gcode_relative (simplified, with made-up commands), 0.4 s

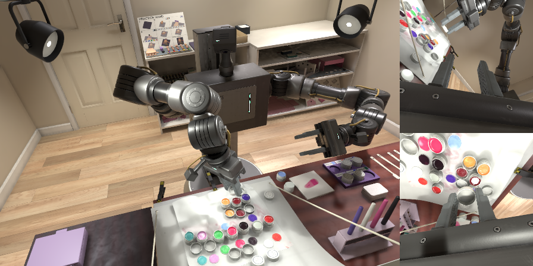R 586 -183 101, 5 28 -96, -88 -44 -18, 30. L 536 63 151, -3 -100 0, -70 2 71, 41. Base. Camera 1029 -355 623, -81 17 -57, 26 96 -8

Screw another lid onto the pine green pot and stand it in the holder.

T1 G91 G1 X-24.0 Y66.7 Z22.0 A27.2 B-6.2 C3.5 S27.1
